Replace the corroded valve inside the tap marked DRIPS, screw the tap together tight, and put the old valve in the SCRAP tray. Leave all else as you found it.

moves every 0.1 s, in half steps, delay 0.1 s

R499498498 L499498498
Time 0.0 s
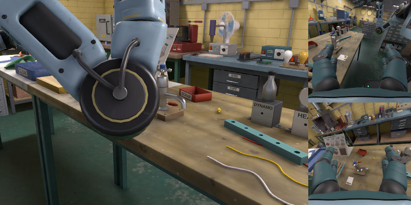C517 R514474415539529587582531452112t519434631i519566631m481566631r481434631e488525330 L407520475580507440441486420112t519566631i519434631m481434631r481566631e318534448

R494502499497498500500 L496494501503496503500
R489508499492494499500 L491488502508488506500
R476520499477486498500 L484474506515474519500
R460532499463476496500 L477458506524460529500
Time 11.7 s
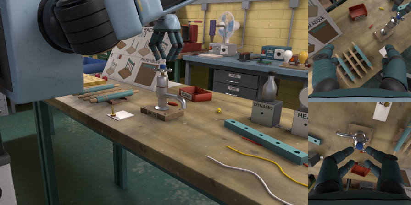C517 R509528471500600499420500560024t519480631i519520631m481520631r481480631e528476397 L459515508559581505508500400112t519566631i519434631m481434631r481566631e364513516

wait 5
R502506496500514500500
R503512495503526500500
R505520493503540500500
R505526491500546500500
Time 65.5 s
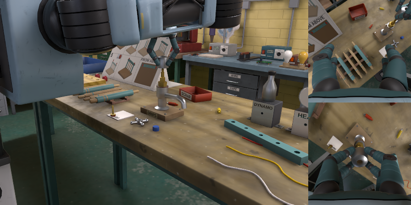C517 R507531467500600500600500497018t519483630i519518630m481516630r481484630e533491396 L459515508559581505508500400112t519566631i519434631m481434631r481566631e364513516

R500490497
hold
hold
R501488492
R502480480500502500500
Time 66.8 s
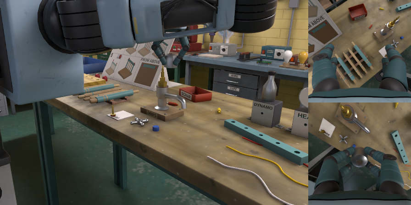C517 R512527437500600501598500481018t519483630i519517630m481516630r481484630e540492368 L459514507559581505508500400112t519566631i519434631m481434631r481566631e364513516

R512602407496514501500i501489496m501489496r501511496
R507622442e486538426
R503632472498504501500
R500634487
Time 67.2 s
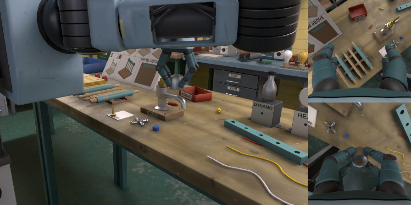C517 R514541421500600500596500472018t519483630i519517630m481516630r481484630e538498349 L459514507559581505508500400112t519566631i519434631m481434631r481566631e364513516

R498628494
R496620495
R497600497
R497578497
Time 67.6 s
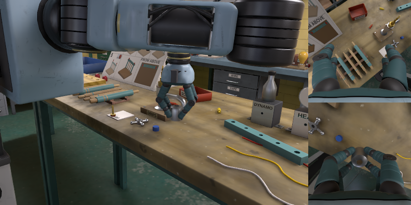C517 R515562419499600500596501471018t519483630i519517630m481516630r481484630e537504346 L459515507559581505508500400112t519566631i519434631m481434631r481566631e364512516

R499552498
R499534498
hold
Rt500505499i501494498m501494498r501506498
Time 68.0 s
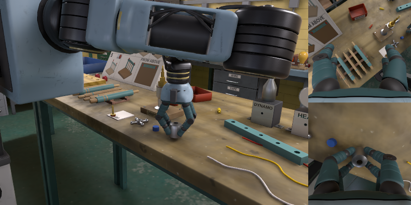C517 R515572419500600500596500471018t519483630i519517630m481516630r481484630e536508346 L459515507559581505508500400112t519566631i519434631m481434631r481566631e364512516

Ri501494498m501494498r501506498
Ri501494498m501494498r501506498
Ri501493498m501493498r501507498
R499500498
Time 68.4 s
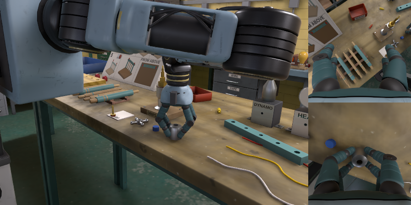C517 R515573419500600500596500471018t519483630i519517630m481516630r481484630e536508346 L459515507559581505508500400112t519566631i519434631m481434631r481566631e364512516

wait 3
R498500501
hold
hold
R499500498
Ri501492497m501493497r501506497
Ri501492497m501493497r501506497
Ri501492497m501493498r501506498
Rt500502499i501496499m501497499r501503499
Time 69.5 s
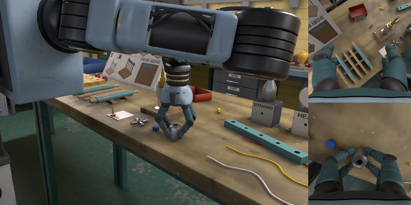C517 R514573419500600500596500471018t519483630i519517630m481516630r481483630e537508347 L459515507559581505508500400112t519566631i519434631m481434631r481566631e364512516

Rt500501500i500501500m500500501r500500501
Rt500498500i500503500m500502500r500498500
Rt500496500i500504500m500504500r500496500
Rt500492500i500507500m500508500r500492500
Rt499492500i500509500m500509500r500491500
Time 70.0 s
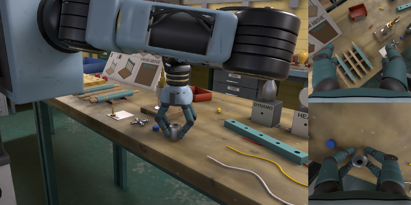C517 R514573419500600500596500471024t519480631i519520630m481519631r481481630e536508347 L459515507559581505508500400112t519566631i519434631m481434631r481566631e364512516

R499500498t499495500i500505500m500506500r500494500
Rm500503500r500497500
Ri500500501
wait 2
R499488498 L506500492500508503500t500488500i500512500m500512500r500488500
R499474498 L517504483499518508500
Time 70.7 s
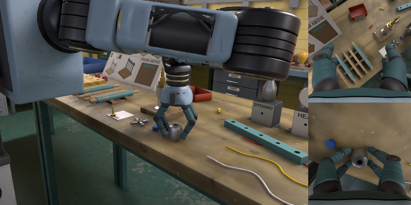C517 R514573419500600500596500471037t518474631i519527631m481526631r481474631e536508347 L459515507559581505508500400112t519566631i519434631m481434631r481566631e364512516

R502446499 L540508470501538517500t500489500i500511500m500511500r500489500
R506422498502500499500 L561514455503558526500t500489499i500510499m500510499r500490499
R523400497512500495500 L590518433508584535500t500489500i500511500m500511500r500489500e676498528
R543388496521502493500 L613522414514604543500t500489500i500511500m500511500r500489500e693454520
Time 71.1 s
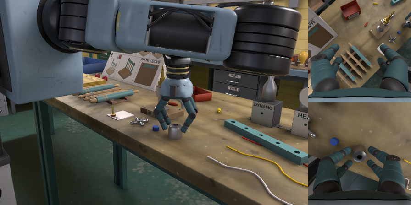C517 R515567419500600501596500471036t518474631i519527631m481526631r481474631e536506346 L464516504553585496492500400090t519552631i519447631m481447631r481553631e376516519

R562384493532502492500 L632524399524618545500t500488500i500512500m500512500r500488500e702410502
R573386491538502489500e476472442 L643526390531624544500t500488500i500511500m500512500r500489500e706376476
R578394490541502487500e454474416 L644528389539624538500t500488500i500511500m500511500r500489500e702368440
R575404493540502488500 L638532394544618531500t500489500i500512500m500512500r500488500e693388411
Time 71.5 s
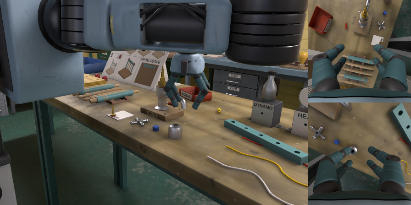C517 R523549419504599514595500470036t518474631i519527631m481526631r481474631e533501336 L483520489523595481437500423062t519538631i519460631m481460631r481540631e407506520

R565420493535502489500 L615548410539598519500t500495500i500511500m500510500r500489500e652428408
R551434496528502490500 L588566430533576512500t500496500i500505500m500505500r500495500
R536452499519500492500 L552582457521546503500t500499500
R523466502513500494500 L525584480510524500500t500493498i500508498m500508498r500492498
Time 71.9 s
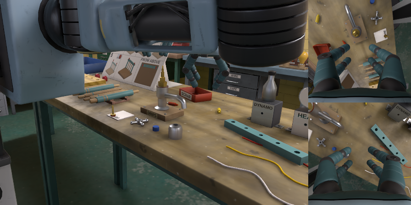C517 R534536418510594533595501469036t518474631i519527631m481526631r481474631e526498326 L502527474500600496405499470041t519529631i519471631m481471631r481529631e434492507

R510480502 L508572494t500499500i500501500m500501500r500499500
L500552497t500495499i500508498m500508498r500492498
L499530498t500502501i500499501m500499501r500501501
hold
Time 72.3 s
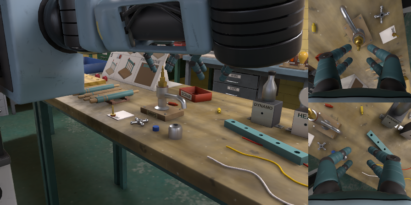C517 R537532419512592538595500469036t518474631i519527631m481526631r481474631e524498324 L505539472499600500402499480034t519525631i519474631m481474631r481526631e437496504

Li500497501m500497501r500503501
hold
Lt500501500
hold
hold
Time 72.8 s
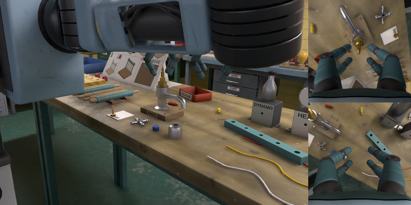C517 R537531419512592538595500469036t518474631i519527631m481526631r481474631e524498323 L505541472500600500402500480037t519526631i519473631m481473631r481526631e437497505

hold
hold
R496498501 L496498501
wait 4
L498510501500502500500
L498522501
L498534504
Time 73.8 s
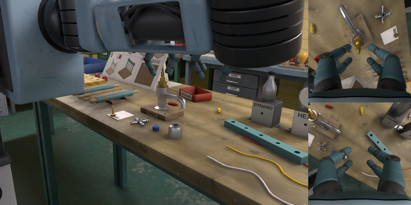C517 R537531419512592538595500469036t518474631i519527631m481526631r481474631e524498324 L505541472500600500402500480037t519527631i519473631m481473631r481527631e437497505

L497540503500502500500
L497538503
L497530500
L497518500
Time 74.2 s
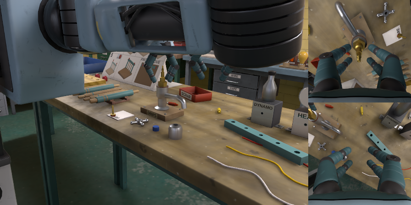C517 R537531419512592538595500469036t518474631i519527631m481526631r481474631e525498324 L506547472500600500402500481037t519527631i519473631m481473631r481527631e437500505

hold
hold
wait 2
Lt500488500i500512500m500512500r500488500
hold
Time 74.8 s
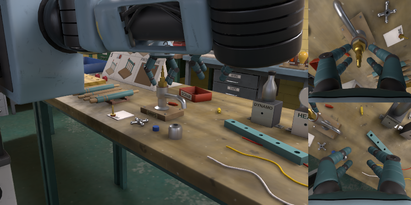C517 R537531419512592538595500469036t518474631i519527631m481526631r481474631e524498324 L506549472500600500402500481037t519527631i519473631m481473631r481527631e437501505

Lt500488500i500512500m500512500r500488500
Lt500494497i500513495m500511495r500489495
Lt500482491i500531484m500526486r500474486
Lt500473484i500542472m500535475r500465475
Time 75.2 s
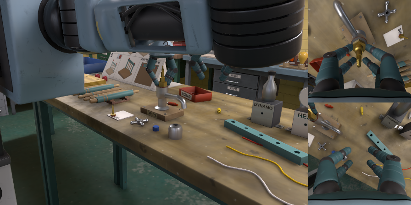C517 R537531419512592538595500469036t518474631i519527631m481526631r481474631e524498324 L506549472500600500402500481023t519518632i519479633m481486631r481514631e437501505

L496500501500492500500m500528479r500472479
L492498499500474500500t500471483i500544468m500528478r500472478
L487498497500446500500i500544468
L483498496500412500500t500471483m500528478r500472478e492498506
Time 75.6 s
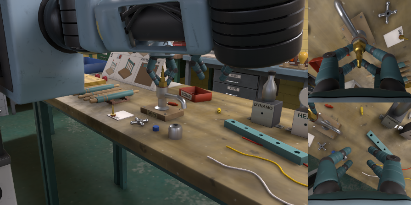C517 R537531419512592538595500469036t518474631i519527631m481526631r481474631e524498324 L506549472500600500403500477020t518517630i519481631m481495626r481505626e437501505

L480498491500386500500i500544467e492496506
L480498488500370500500
L482498484500364500500
L486498483498362501500
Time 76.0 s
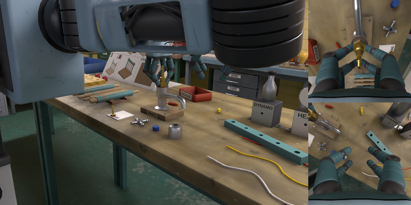C517 R537531419512592538595500469036t518474631i519527631m481526631r481474631e524498324 L503549471500600500427500431020t518517630i519482631m481495626r481505626e435501506

L489498480498360501500
L493496479500360500500e508498494
L498496478500364500500e512496490
L502496480500370500500e514494489
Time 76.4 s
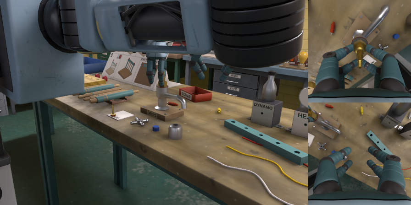C517 R537531419512592538595500469036t518474631i519527631m481526631r481474631e525498324 L502549468500600500494500400020t518518630i519482631m481495626r481505626e436502506

L503498485500388500500
L502498490500414500500
L501498494500444500500
hold
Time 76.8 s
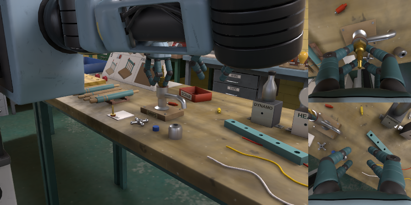C517 R537531419512592538595500469036t518474631i519527631m481526631r481474631e525498324 L503549465499600500554500416020t518518630i519482631m481495626r481505626e437502504

L497498500500486497500
hold
hold
L497498503500500500500
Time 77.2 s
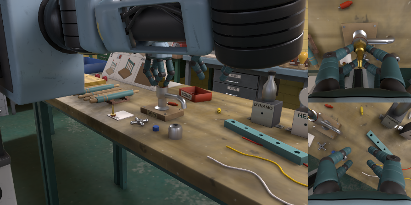C517 R537531419512592538595500469036t518474631i519527631m481526631r481474631e525498324 L503549464500600500565500424020t518518630i519482631m481495626r481505626e438502504

hold
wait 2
Lt500484493i499525488m500516490r500484490
Lt500499500i500499500m500499500r500499500
Lt500502500i500498500m500498500r500502500
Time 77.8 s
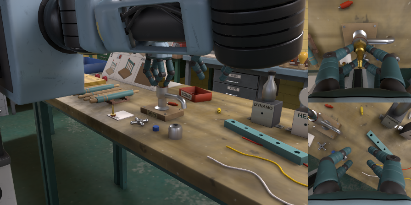C517 R537531419512592538595500469036t518474631i519527631m481526631r481474631e525498324 L503549464500600500565500424021t518519630i519482631m481495626r481505626e438502504

Lt500504500i500496500m500496500r500504500
L496498501t500507500i500493500m500489502r500512502
Lt501508500i500493500m500486503r500515503
Lt501506501i500495500m500485504r500515504
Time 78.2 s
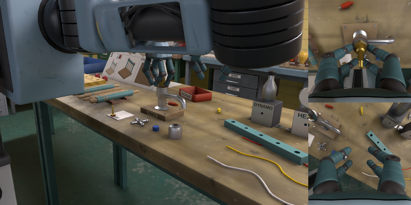C517 R537531419512592538595500469036t518474631i519527631m481526631r481474631e525498324 L503549465500600500565500424032t518525630i519477631m481488627r481512627e438502504

Lt501501501m500489503r500511503
L496498501500512500500m500493502r500507502
L495498504500532500500t500498500m500496501
L492498509500564500500r500503501
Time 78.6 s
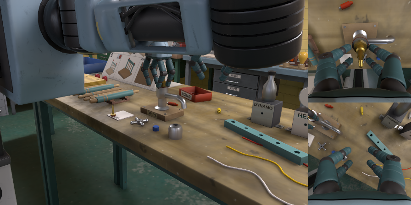C517 R537531419512592538595500469036t518474631i519527631m481526631r481474631e525498324 L503549465500600500563500422038t519527631i519473631m481475630r481524630e438502504

L491498515500600500500
L491498520500626500500e488498510
L493498524500642500500e488496510
L499498524500648500500e492494506
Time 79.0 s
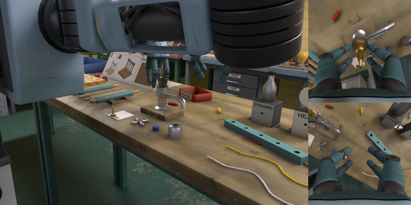C517 R537531419512592538595500469036t518474631i519527631m481526631r481474631e525498324 L502549467500600500515500401037t519527631i519473631m481474631r481526631e437502505

L503500523500650500500m500499500e495496504
L509498521500652500500e502494499
L512498518500652500500
L514498514499652498500
